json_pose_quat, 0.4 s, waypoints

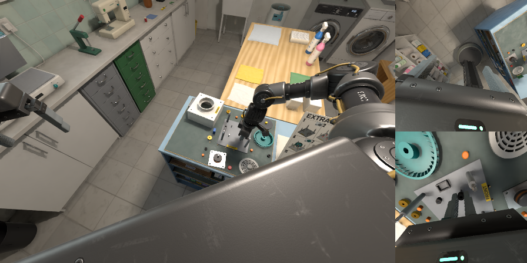R 399 -391 62, 0 0 -100, -62 78 0, 14. L 410 280 453, 0 0 -100, 0 -100 0, 110. Base. Head -20 58. Camera 115 -24 743, 50 -18 -85, -34 -94 0
{"right": {"position": [0.399, -0.391, 0.062], "rotation": [0.001, -0.329, 0.944, 0.000], "gripper": 0.014}, "left": {"position": [0.410, 0.280, 0.453], "rotation": [0.000, 1.000, 0.000, 0.000], "gripper": 0.110}, "base": [0.000, 0.000, 0.000], "head": [-0.347, 1.012]}

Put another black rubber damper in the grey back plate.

{"right": {"position": [0.400, -0.390, 0.056], "rotation": [0.002, -0.328, 0.945, 0.000], "gripper": 0.000}, "left": {"position": [0.411, 0.280, 0.453]}, "head": [-0.345, 1.012]}
